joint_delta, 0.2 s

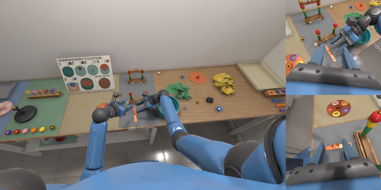R joints -3 16 69 50 -84 88, 527 -17 96, 0 77 -64, 100 1 0, 50. L joints -12 -10 126 22 -72 154, 480 51 241, 59 -49 -65, -64 -77 0, 50. Torso joints 837. Base. Camera 100 -7 891, 56 -6 -83, -11 -99 0

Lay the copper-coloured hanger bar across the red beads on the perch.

R488508457504531481500 B500500500
